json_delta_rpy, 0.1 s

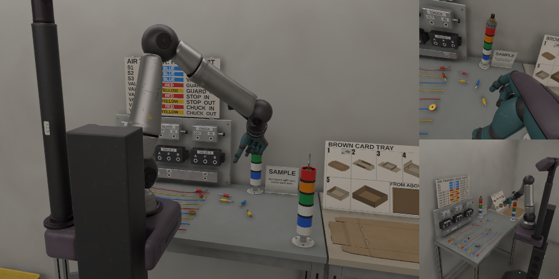R 405 -246 289, 13 42 -90, 95 -32 -2, 52, tips 15 1 125, 15 92 125, 6 44 74, -10 40 66, -21 40 59. Base. Camera -801 -381 641, 95 20 -24, 21 -98 1

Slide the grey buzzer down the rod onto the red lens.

{"arm": {"position": {"x": 2.3, "y": 23.2, "z": -8.6}, "rotation": {"roll": 0.0, "pitch": 0.0, "yaw": 1.6}}}
